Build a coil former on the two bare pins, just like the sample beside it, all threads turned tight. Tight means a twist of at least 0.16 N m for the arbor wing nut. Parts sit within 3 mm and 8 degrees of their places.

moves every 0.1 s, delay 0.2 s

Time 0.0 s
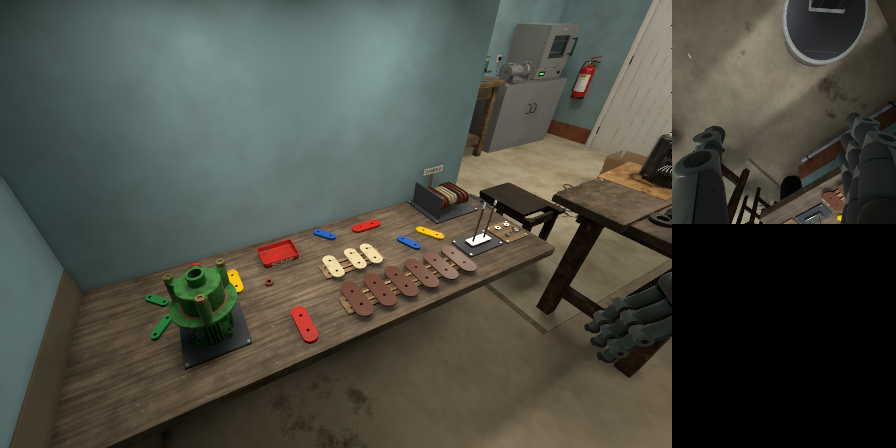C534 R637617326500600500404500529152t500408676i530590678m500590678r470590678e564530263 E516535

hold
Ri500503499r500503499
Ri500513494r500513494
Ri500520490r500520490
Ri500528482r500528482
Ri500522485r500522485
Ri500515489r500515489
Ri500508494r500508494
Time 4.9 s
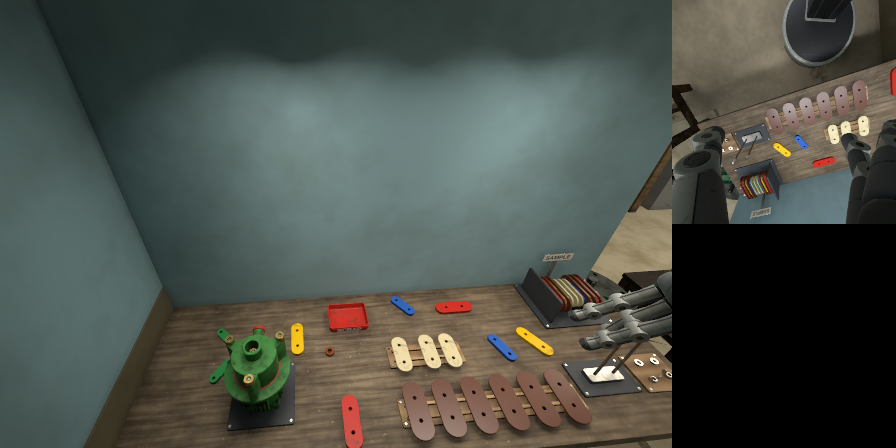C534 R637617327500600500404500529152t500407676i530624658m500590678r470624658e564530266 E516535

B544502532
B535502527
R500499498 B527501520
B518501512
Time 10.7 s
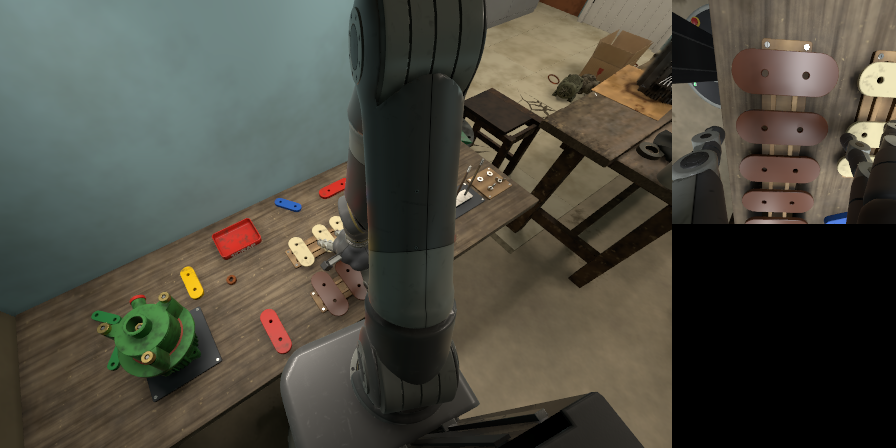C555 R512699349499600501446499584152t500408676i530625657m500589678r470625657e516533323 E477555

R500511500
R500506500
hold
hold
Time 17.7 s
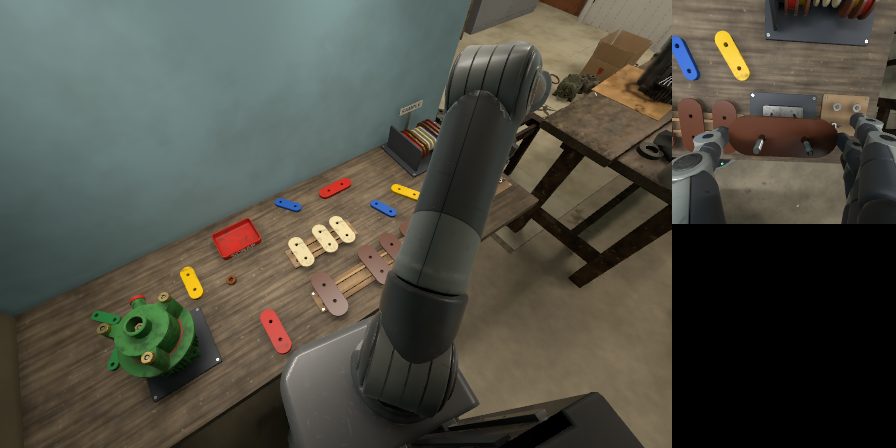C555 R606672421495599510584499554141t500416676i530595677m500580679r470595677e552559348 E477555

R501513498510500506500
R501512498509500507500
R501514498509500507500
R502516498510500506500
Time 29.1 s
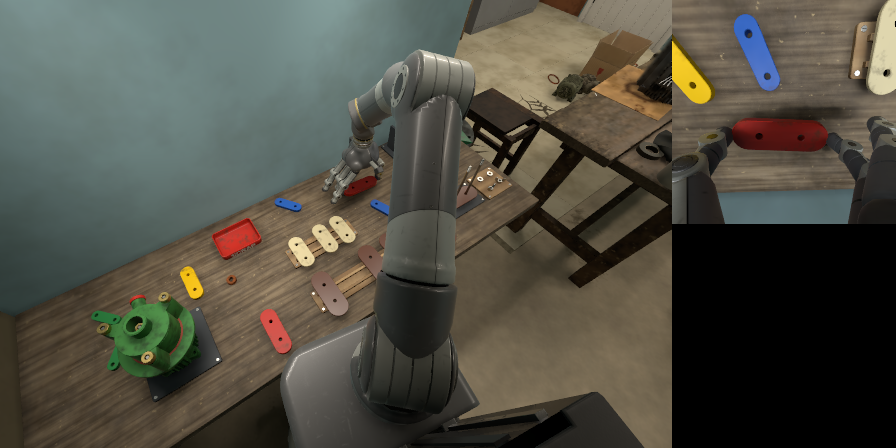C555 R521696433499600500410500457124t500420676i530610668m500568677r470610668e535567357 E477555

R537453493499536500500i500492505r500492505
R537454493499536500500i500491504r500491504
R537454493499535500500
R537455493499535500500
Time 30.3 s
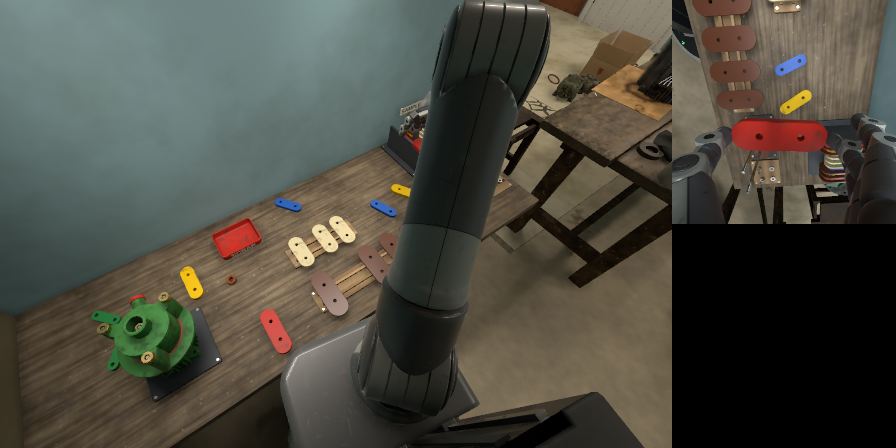C555 R570651423499600501463499593124t500420675i530595676m500568677r470595676e540543336 E477555

R537500492500535499500
R537500493500535500500
R538500493500535500500
R537502492500535499500
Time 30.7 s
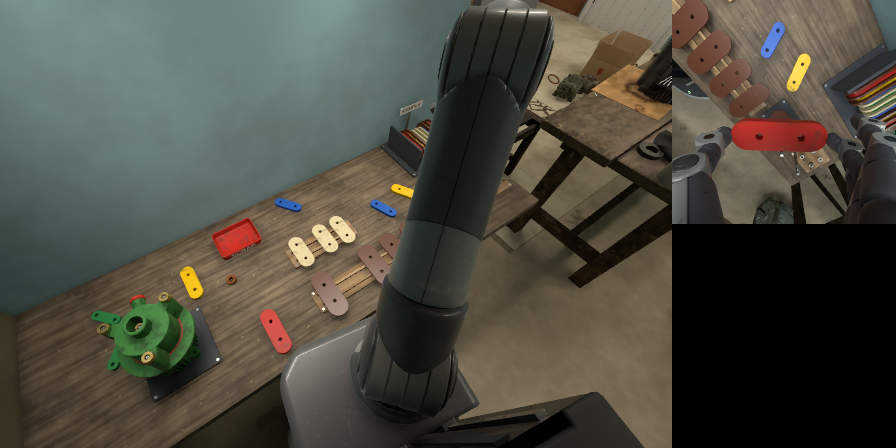C555 R587651419500600501518499598124t500420675i530595676m500568677r470595676e543545337 E477555

R534504493500533499500
R530507493500529500500
R526508495501524500500
R521508495501519499500
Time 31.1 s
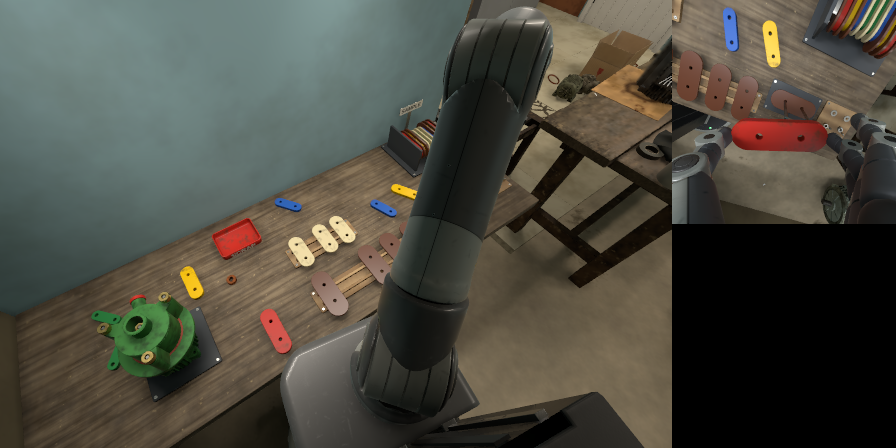C555 R601652416501600501560499580124t500420675i530595676m500568677r470595676e547549340 E477555

R514506497500513499500
R508505498500509500500
R505503499
R502500499
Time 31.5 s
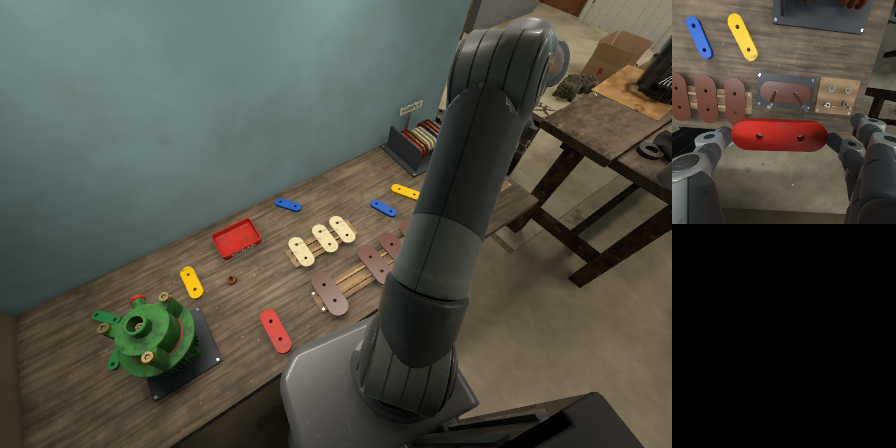C555 R610656414501600501583499556124t500420675i530595676m500568677r470595676e549552343 E477555

hold
hold
hold
R500499500500501500500
hold
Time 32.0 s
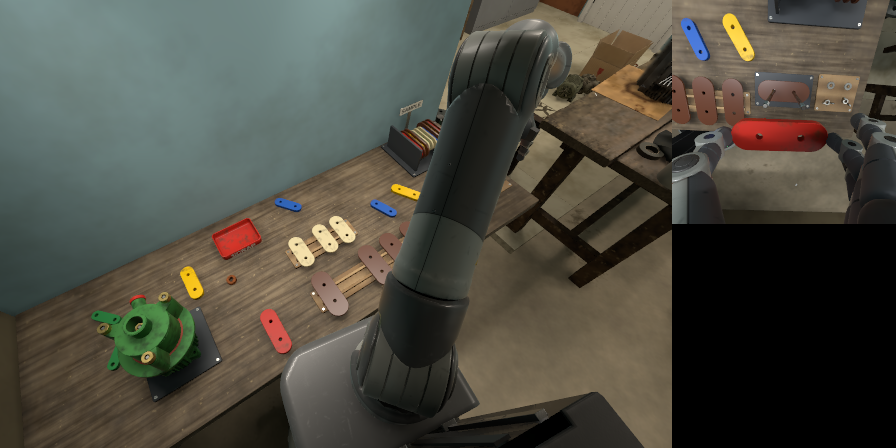C555 R611656414501600501584499554124t500420675i530595676m500568677r470595676e550553343 E477555

hold
hold
R496501507
R492501514
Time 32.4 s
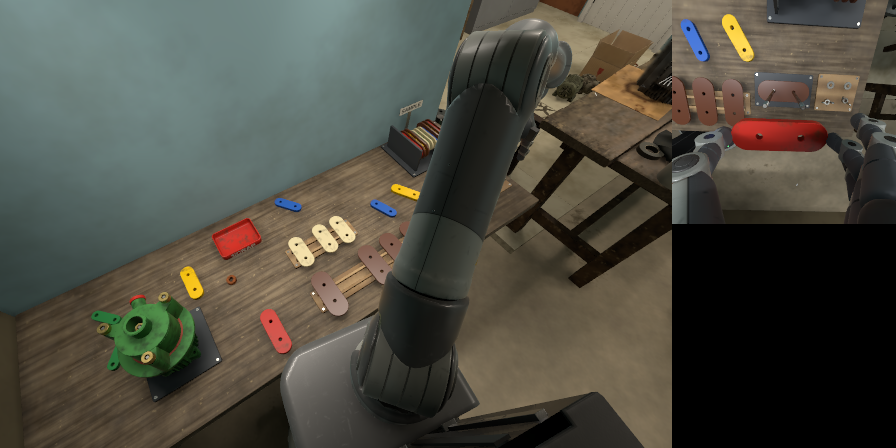C555 R611656414501600501584499554124t500420675i530595676m500568677r470595676e550553343 E477555

R491502517500500499500
R492503516
R494504511
R498507504
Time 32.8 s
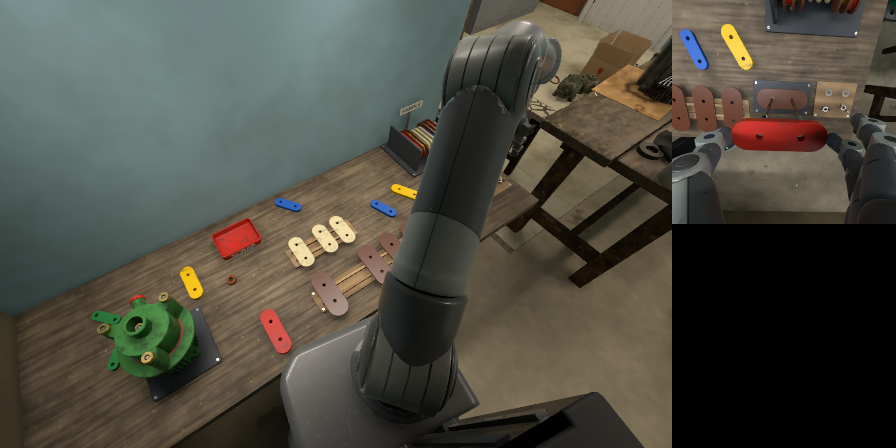C555 R608657420502600501584498554124t500420675i530595676m500568677r470595676e549555345 E477555

R500507501
R500506500
hold
R500501499
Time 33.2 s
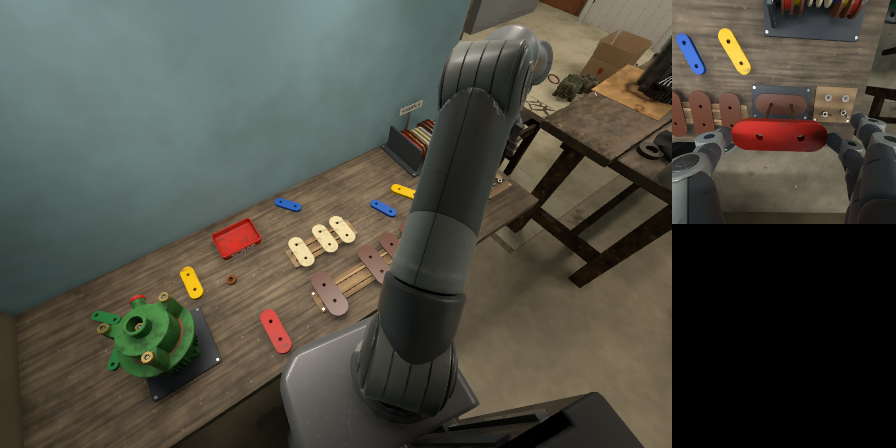C555 R607660422502600501584498554124t500420675i530595676m500568677r470595676e549558348 E477555

hold
hold
hold
R500509500501501501500
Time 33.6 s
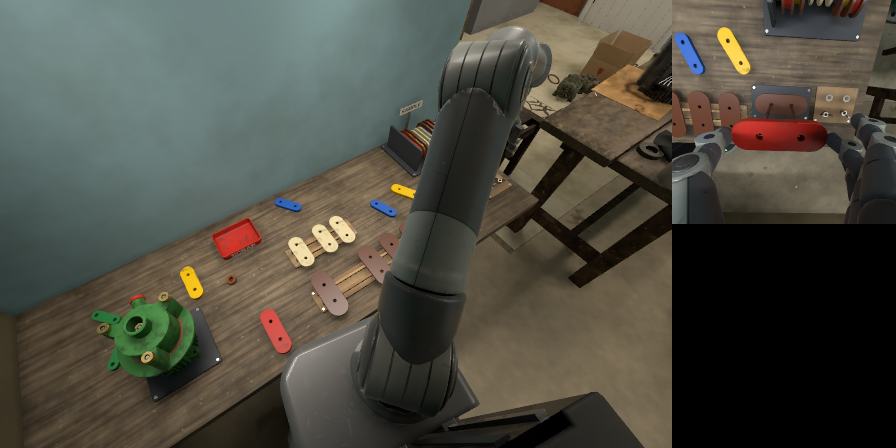C555 R607661422502600501584498554124t500420675i530595676m500568677r470595676e549558348 E477555

R500518500502501501500
R501521499505500503500
R500519499508499505500
R501515498509500506500
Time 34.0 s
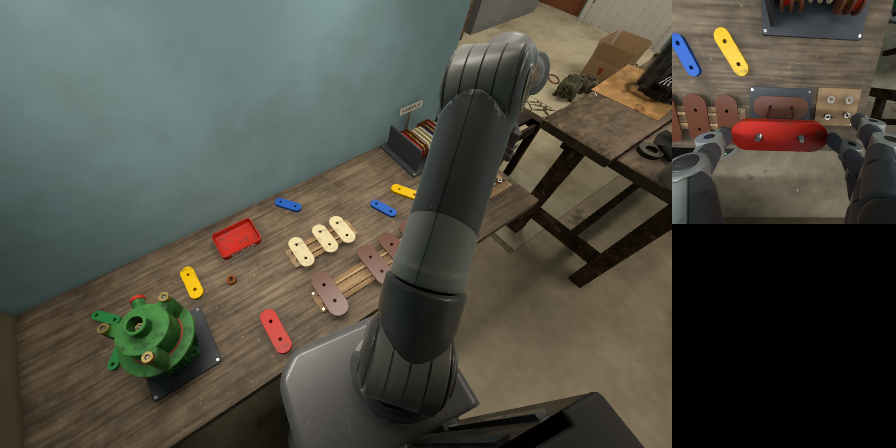C555 R607665422501600502585498553124t500420675i530595676m500568677r470595676e550559348 E477555

R501514498510500506500
R501515498510500506500
R501514498509500506500
R501514498509500506500
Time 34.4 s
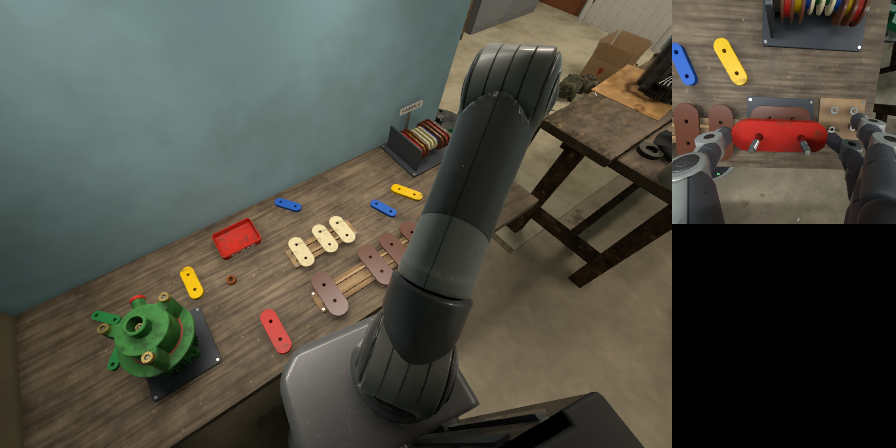C555 R608673421492598517585498553124t500420675i530595676m500568677r470595676e556558345 E477555

R501515498510500506500
R501515498510500506500
R501516499509500506500
R501523499507500505500
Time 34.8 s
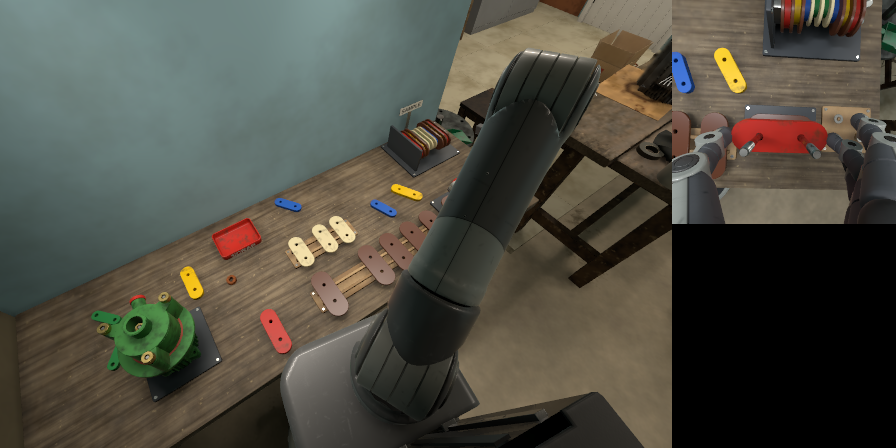C555 R608679421484594529585498553124t500420675i530595676m500568677r470595676e565558340 E477555

R500529499505500503500
R500530500
R500527500
R499520500
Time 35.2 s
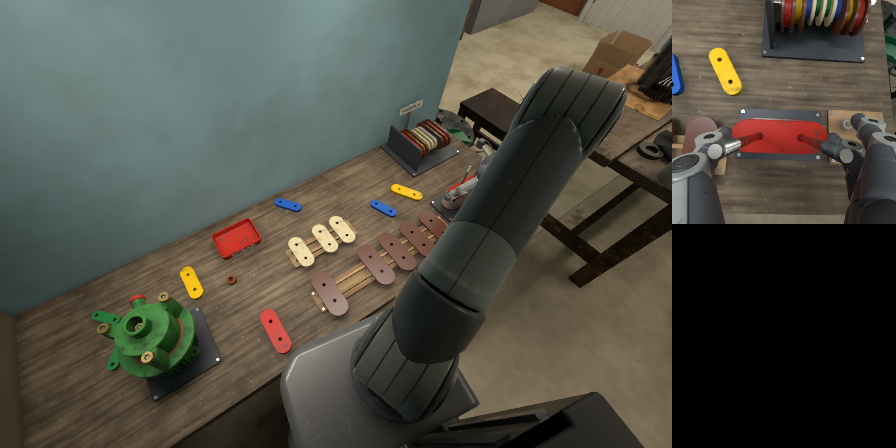C555 R608691421478589539585498553124t500420675i530595676m500568677r470595676e574563337 E477555

R499513500501500500500
R500507500
hold
Rt500512502i500499501m500484501r500499501
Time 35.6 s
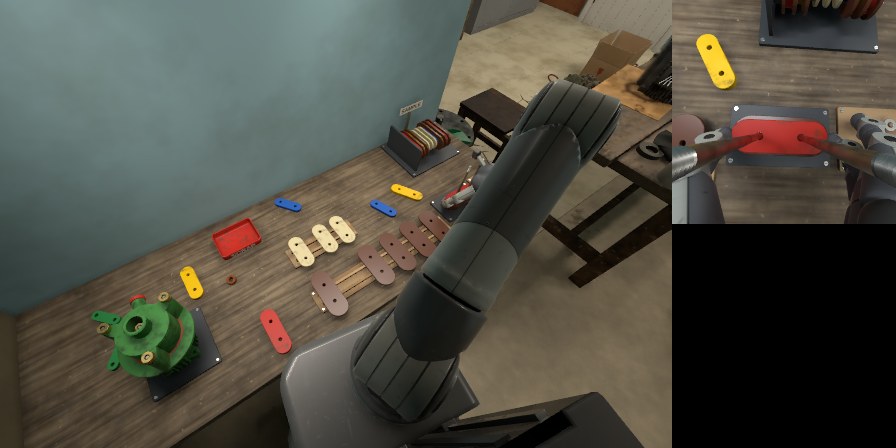C555 R608698421478589539585498553124t500420675i530595676m500568677r470595676e577568339 E477555

hold
Rt500509502m500488501
Rt500503501i500500499m500496501r500500499
R500499500t500499500m500501500
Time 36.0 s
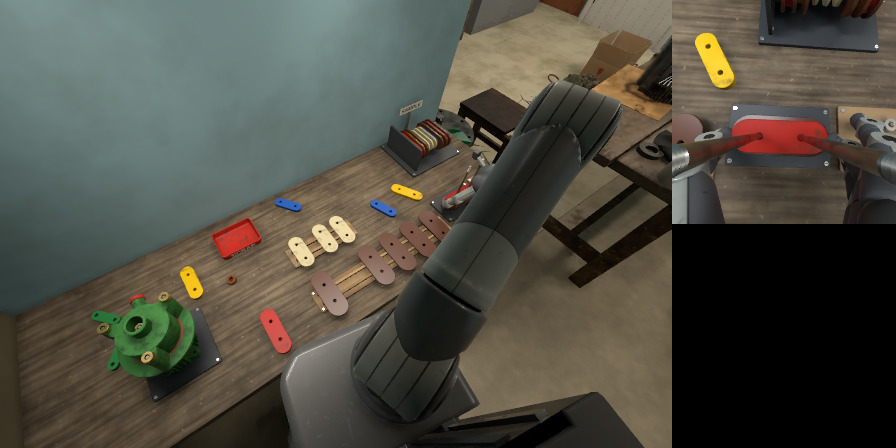C555 R608699421478589540585498553124t500420675i530595676m500568677r470595676e578569339 E477555

R500491500t500498500i500501499m500502500r500501499
R500479500499500500500t500496500m500503500
R500465500497500500500t500496501m500504500
R499458500494500499500t500495502i500512494m500518500r500512494
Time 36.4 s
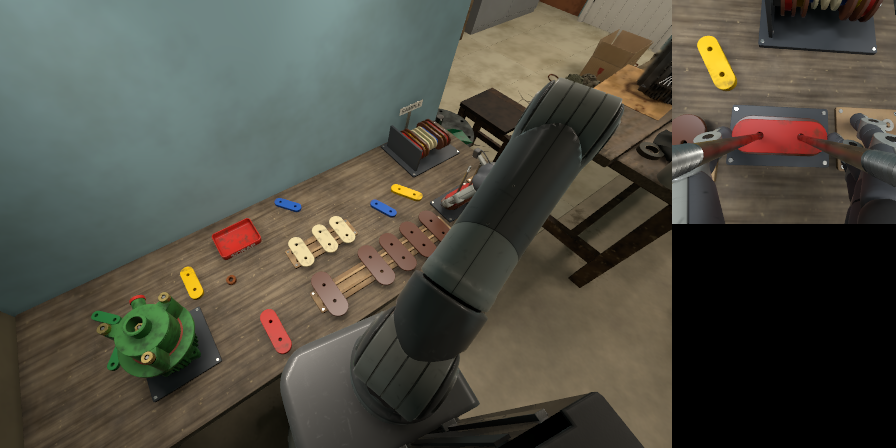C555 R608696421478589540585498553128t500418675i530595675m500570678r470595675e577568339 E477555

R498462502489500495500t500494501i500522488m500518500r500522488
R498470503484500491500t500493500i500519489m500514500r500519489
R498474504483499489500i500514491r500514490
R498474503483499489500t500498500i500511492r500511492
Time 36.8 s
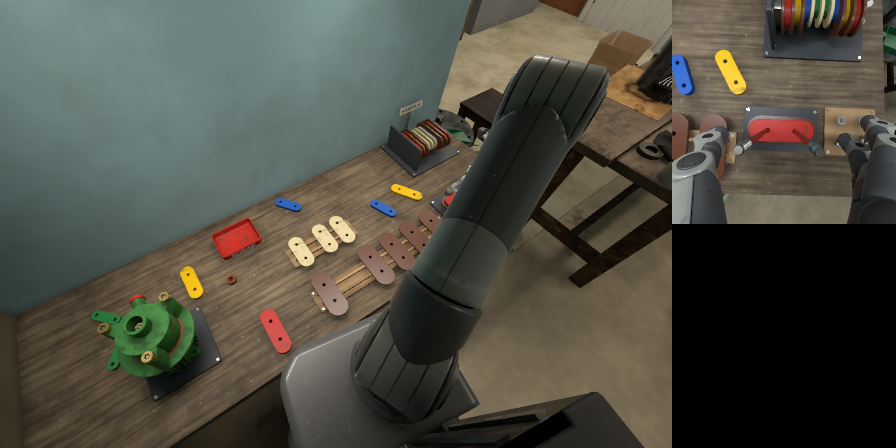C555 R608681421481593531585500553149t500412676i530605671m500585678r470605671e568560340 E477555

R499468502484500490500i500509493
R496462501486501491500t500501500r500506495
R486462491491508495500
R474467479496515498500r500502498
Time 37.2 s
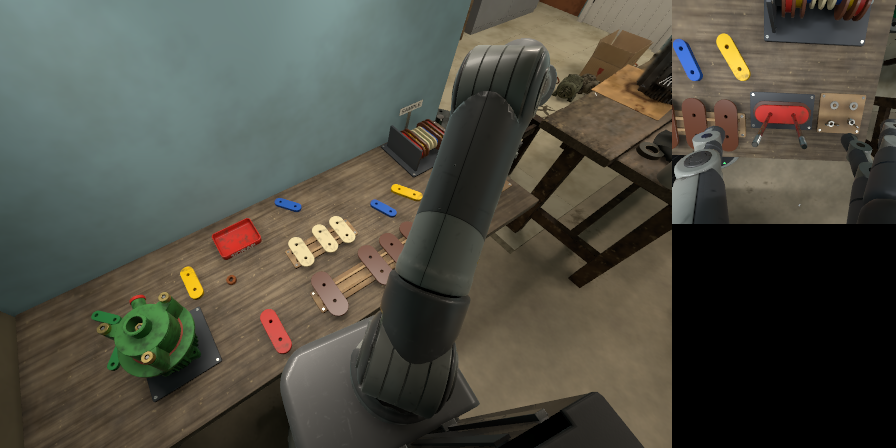C555 R607666421497600505585500553152t500408676i530623659m500590678r470624658e554559347 E477555

R463480468499522499500r500503497
R455494463499526500500r500503497
R452500461499528500500r500505496
R452500460499528500500
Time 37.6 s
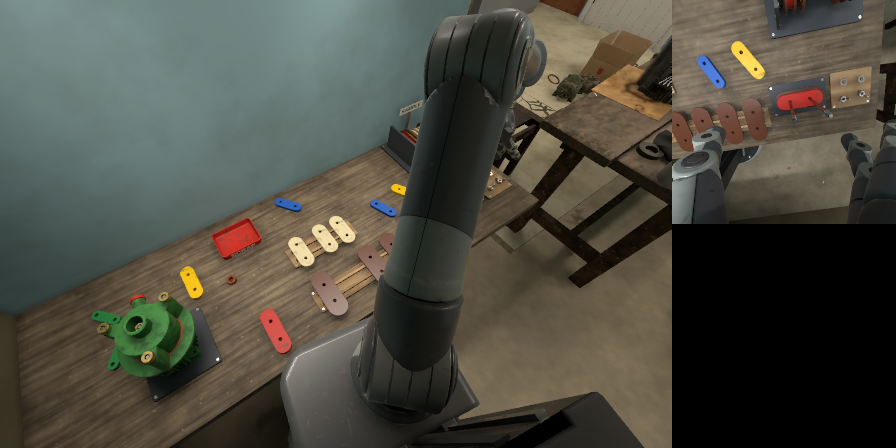C555 R597655413500600501594499533152t500409676i530624658m500590678r470621660e540548341 E477555

R452500460499528500500
R452502461499528500500r500501499
R453511462499527500500
R456521463499526500500
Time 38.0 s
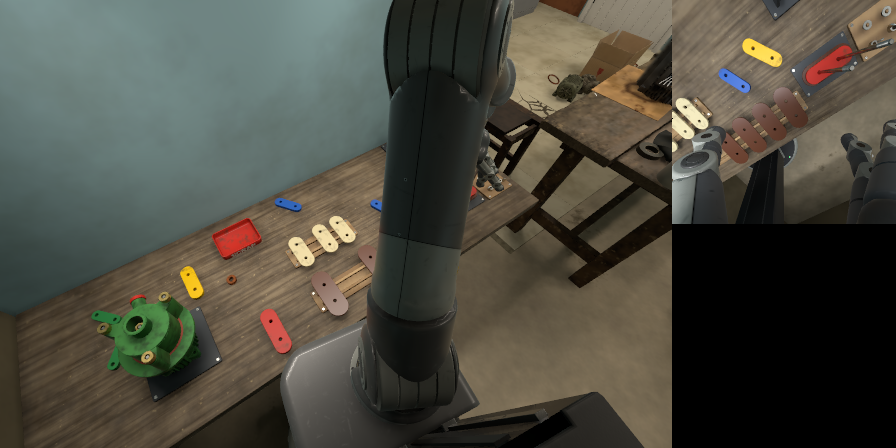C555 R573655394501600501599499485152t500408676i530624658m500590678r470625656e525535327 E477555

R460530467499524500500
R462536470499522500500
R464540471499520501500
R466541472499519501500
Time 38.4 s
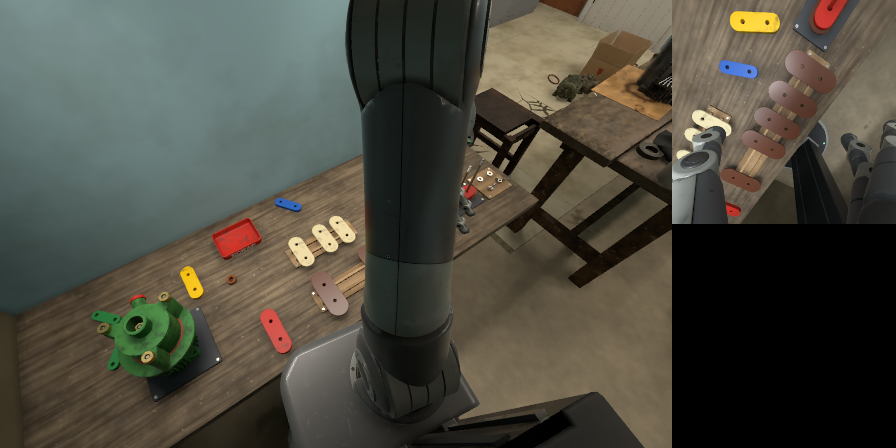C555 R554666379501600500585499448152t500408676i530624658m500590678r470625657e516530317 E477555

R470538474500518500500
R473534477500516500500
R477528481500513500500
R482522485500511500500
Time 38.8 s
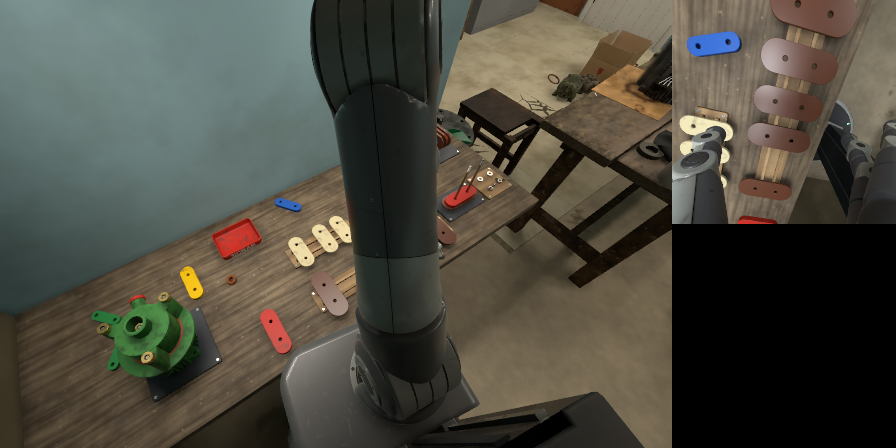C555 R541681368501600499569499428152t500408676i530624658m500590678r470625657e508532320 E477555

R487515489500508500500
R492510492500505500500
R496505496
hold
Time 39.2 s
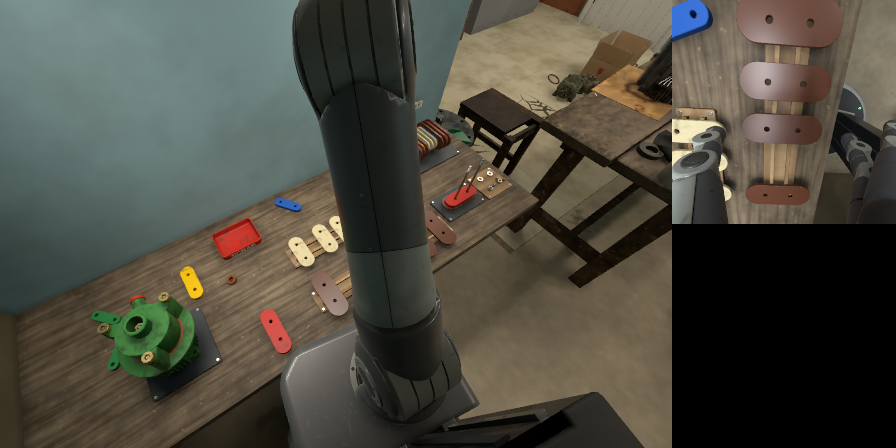C555 R532692361501600499555499416152t500408676i530624658m500590678r470625657e504535324 E477555

hold
hold
hold
R497509499
R495517497
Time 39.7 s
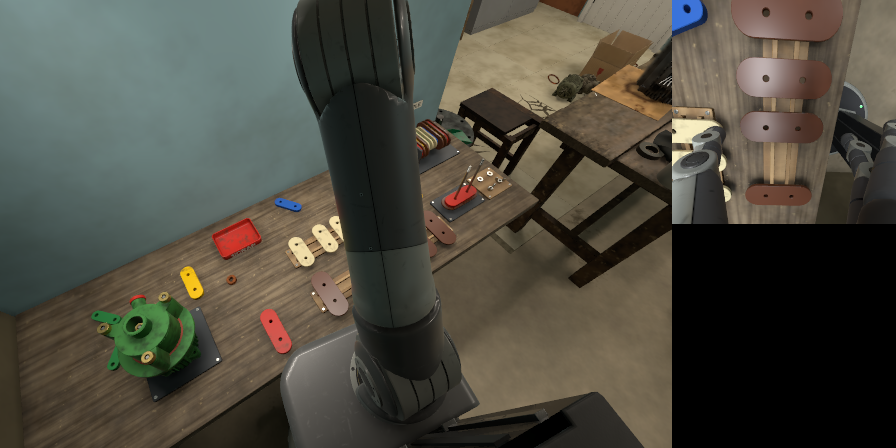C555 R531693360501600499554499416152t500408676i530624658m500590678r470625657e504536325 E477555

R497520498
R498520498500499500500
R499517499
R500512500
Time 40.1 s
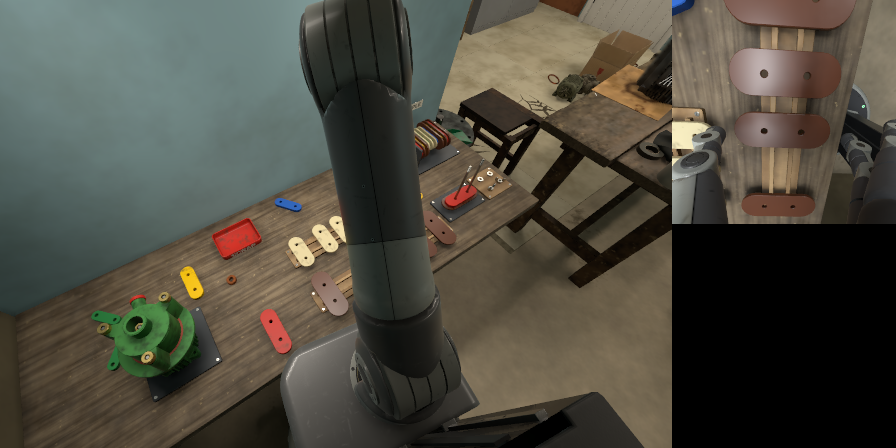C555 R530700359501600499554498416152t500408676i530624658m500590678r470625657e505539330 E477555

R500506499
hold
hold
hold
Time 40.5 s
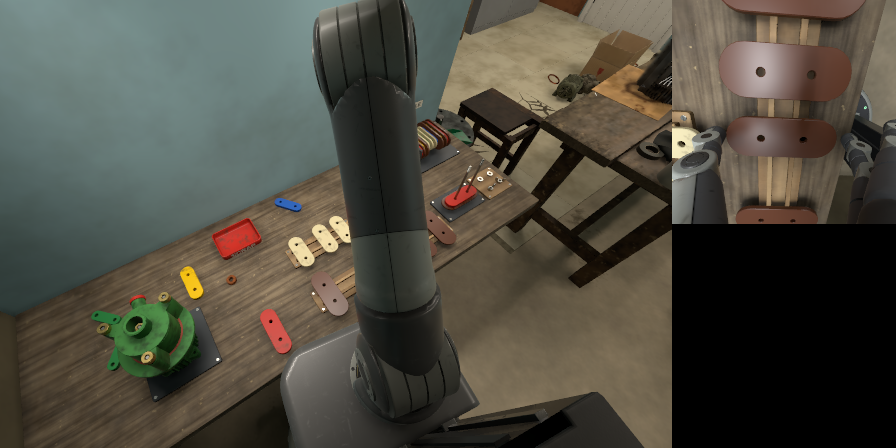C555 R530705359501600499554498416152t500408676i530624658m500590678r470625657e507543335 E477555

Rt500504500m500495500
Rt500505500
Rm500495500
Rt500504500m500495500
Rt500504500m500495500
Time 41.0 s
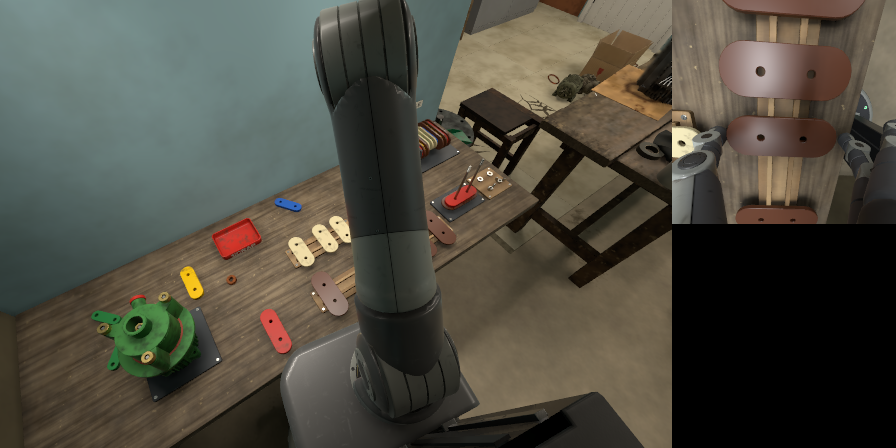C555 R530705359501600499554498416149t500412676i530624658m500585678r470625657e507542335 E477555

Rm500495500
Rt500500501m500498501
Rt500503502i500498502m500492503r500497503
Rt500507503i500493506m500486504r500493506
Rt500509502m500485503r500493506
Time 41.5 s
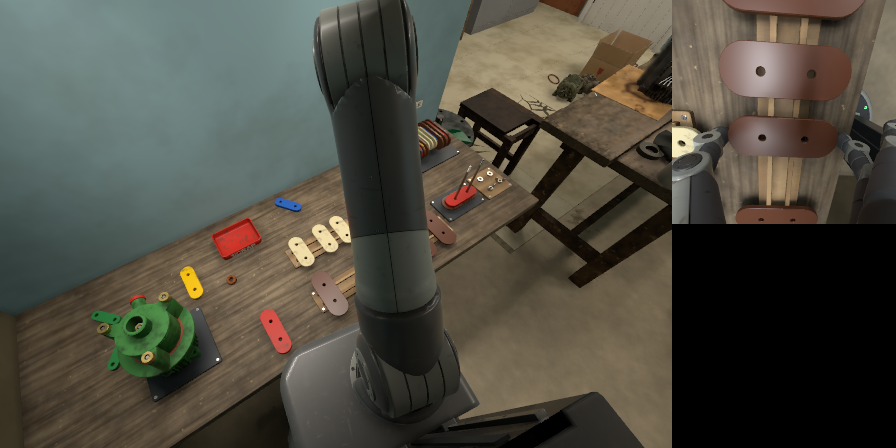C555 R530705359501600499554498416143t500415676i530624658m500581678r470625657e507542335 E477555

R500498500t500510502i500492507r500492506
R500490501i500492506r500492506
R502480502500499500500i500492506r500492506
R511468506500495500500i500493505r500492505
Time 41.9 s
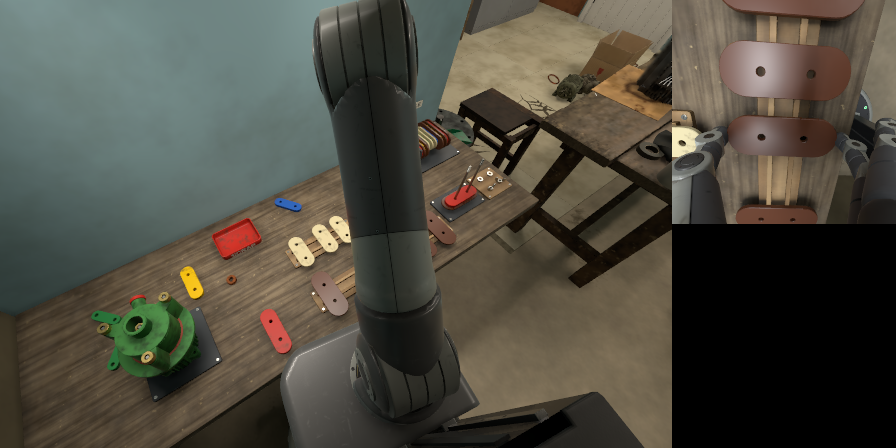C555 R530705359501600499554498416141t500415677i530618663m500579679r470619662e507542335 E477555

R520460513500490500500r500492505
R528457519500485500500r500492505
R534457523500481500500r500492505e519485480
R537456525499480500500e521488484
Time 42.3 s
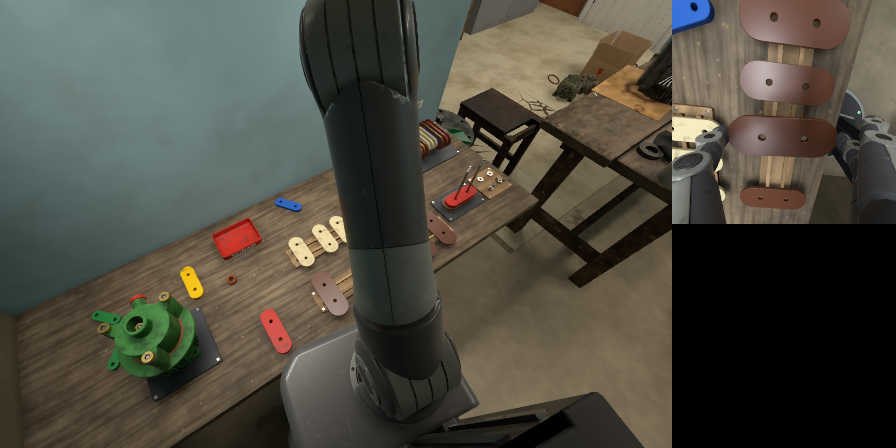C555 R533694361501600499559499419141t500416676i530608671m500580679r470609669e506535325 E477555

R539456525499480500500
R539459526500479500500
R541463527500478499500
R544470529500476499500
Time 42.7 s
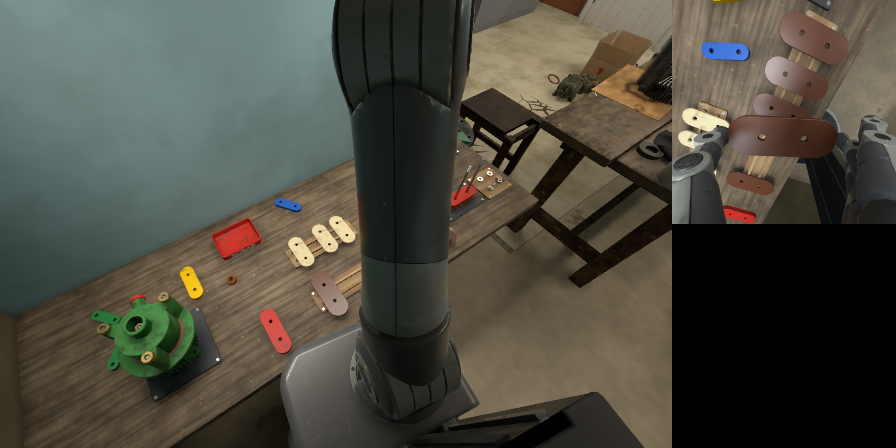C555 R548674371501600499579499439141t500416676i530606671m500580679r470601674e514530316 E477555

R547478532500475500500
R549488533500474500500
R551495534500472500500
R551499534500472500500
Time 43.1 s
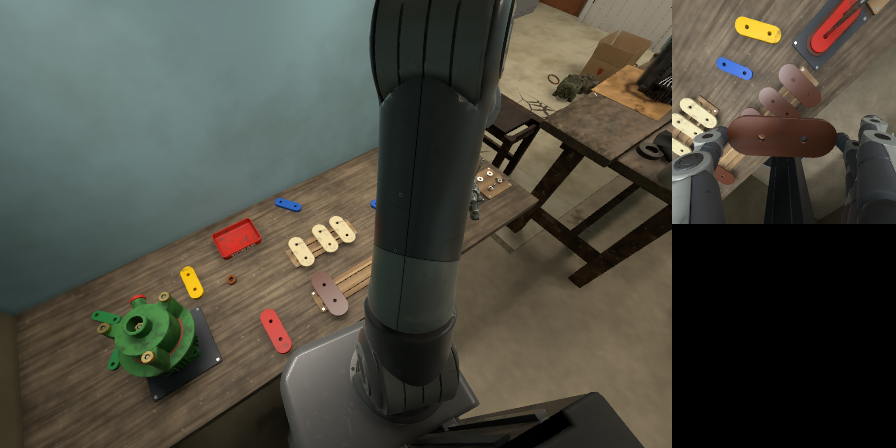C555 R570658385501600500597499476141t500415676i530606671m500580679r470600675e522531320 E477555

R550500534501473500500
R547500531501474500500
R542500528501477499500
R535500523501481499500
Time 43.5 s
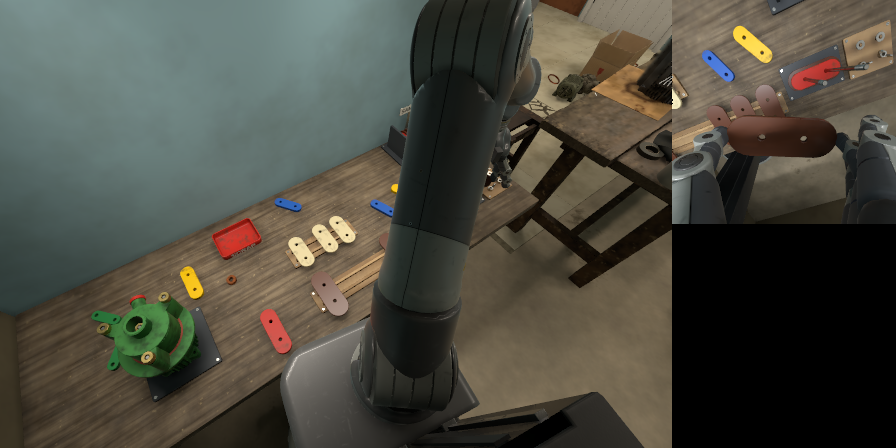C555 R590656398501600499599499514141t500415676i530606671m500580679r470600675e535541334 E477555

R527500519501485500500
R519500513501489500500
R512500508501493500500
R505499504501497499500
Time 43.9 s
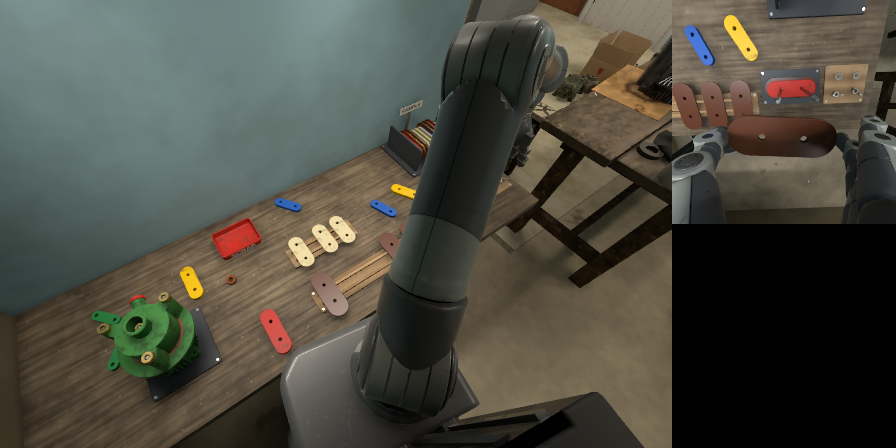C555 R609656410501600500588500548141t500415676i530606671m500580679r470600675e548551342 E477555

hold
R499500500
R500500500
hold
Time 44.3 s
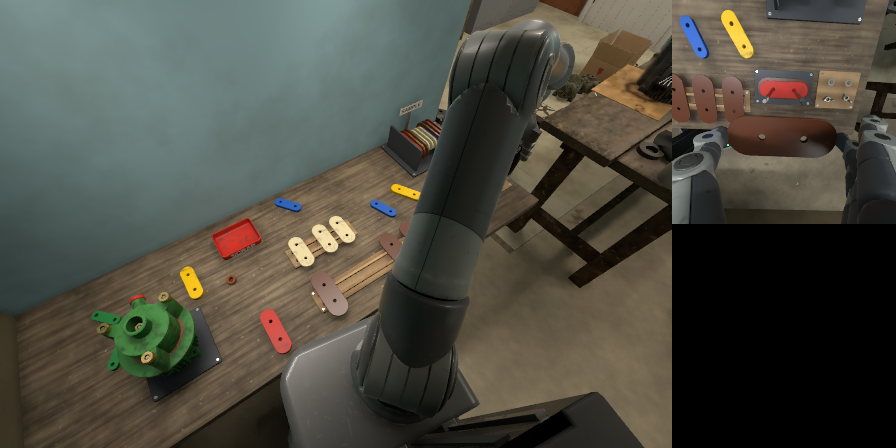C555 R612656412501600500585499553141t500415676i530606671m500580679r470600675e550553343 E477555

hold
hold
R495502507
R490504515
R487506519500499500500
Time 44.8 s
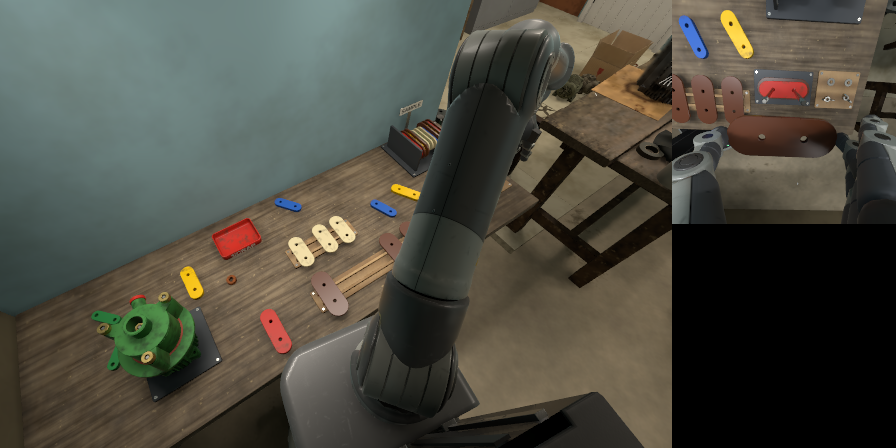C555 R612657413502600501585498553141t500415676i530606671m500580679r470600675e550553343 E477555

R488507519
R492508512
R496509505501500499500
R499507502
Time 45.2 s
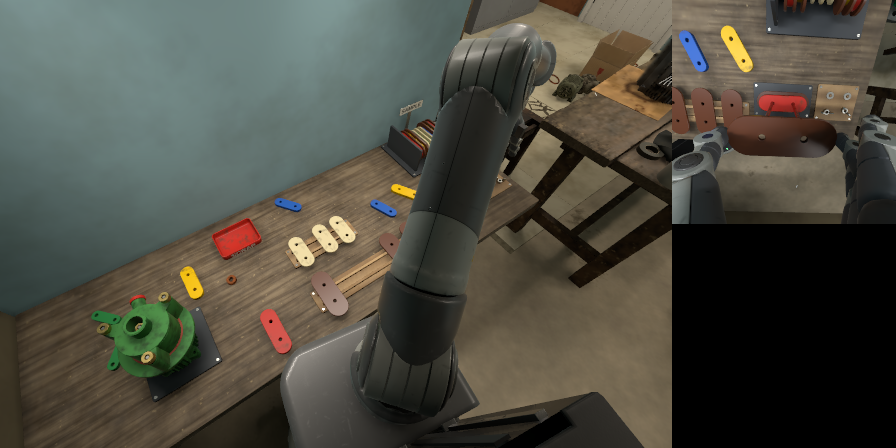C555 R607659421501600500584499554141t500415676i530606671m500579679r470600675e549557347 E477555

R500506500
hold
hold
hold
